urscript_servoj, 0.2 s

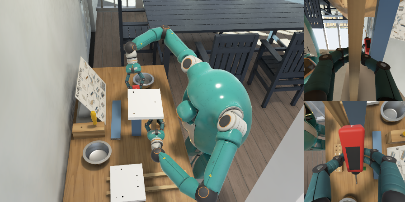R joints 49 98 -29 118 -54 75 -135, 359 -281 278, -2 48 -88, 98 -15 -11, 35, tips 0 -27 145, 12 26 146, -12 26 146. L joints 54 57 -64 118 -19 31 -13, 312 -37 232, -19 -98 -2, 98 -19 3, 11, tips 0 14 145, 12 -14 146, -12 -14 146. Torso joints 472. Base. Camera 619 884 1283, -22 -70 -68, -96 27 4
servoj([0.8579, 1.7156, -0.5125, 2.0538, -0.9473, 1.3174, -2.3579]) # right
rq_move(184) # right
set_thumb([0.000, -0.027, 0.145]) # right
set_index([0.012, 0.026, 0.146]) # right
set_middle([-0.012, 0.026, 0.146]) # right
servoj([0.9345, 0.9908, -1.1117, 2.0551, -0.3392, 0.5452, -0.2246]) # left
rq_move(233) # left
set_thumb([0.000, 0.014, 0.145]) # left
set_index([0.012, -0.014, 0.146]) # left
set_middle([-0.012, -0.014, 0.146]) # left
set_torso([0.472])
set_base([0.000, 0.000, 0.0000])

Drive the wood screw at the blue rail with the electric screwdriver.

servoj([0.8437, 1.6543, -0.6041, 2.0542, -1.1255, 1.3927, -2.3453]) # right
rq_move(214) # right
set_thumb([0.000, 0.012, 0.125]) # right
set_index([0.012, -0.006, 0.134]) # right
set_middle([-0.012, -0.005, 0.133]) # right
servoj([0.9283, 0.9879, -1.1152, 2.0496, -0.3405, 0.5468, -0.2289]) # left
rq_move(254) # left
set_thumb([0.000, -0.022, 0.122]) # left
set_index([0.012, 0.017, 0.129]) # left
set_middle([-0.012, 0.014, 0.132]) # left
set_torso([0.474])
set_base([0.000, 0.000, -0.0001])
